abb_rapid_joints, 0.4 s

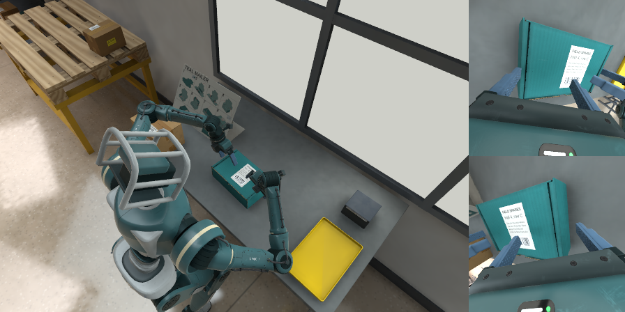R joints 48 36 -39 112 70 -95 57, 456 -115 95, 16 41 -90, 1 -91 -42, 110. L joints 93 40 -91 105 98 -69 58, 464 77 119, 8 -37 -93, -11 -93 36, 98. Torso joints 302. Base. Camera -117 -547 1234, 43 43 -79, 70 -71 -1
T_ROB_R: MoveAbsJ [47.8,36.0,-38.7,112.3,70.5,-95.2,57.5], vmax, fine, tool0;
T_ROB_R: g_MoveTo 110.0;
T_ROB_L: MoveAbsJ [92.7,40.5,-90.9,104.5,97.8,-68.8,57.7], vmax, fine, tool0;
T_ROB_L: g_MoveTo 97.9;
Set_torso [302.2];
Set_base [0.0,0.0,0.0];

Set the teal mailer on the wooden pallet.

T_ROB_R: MoveAbsJ [47.4,35.1,-39.7,112.1,69.1,-94.4,57.9], vmax, fine, tool0;
T_ROB_L: MoveAbsJ [87.6,44.0,-90.9,104.6,95.9,-63.3,53.0], vmax, fine, tool0;
T_ROB_L: g_MoveTo 110.0;
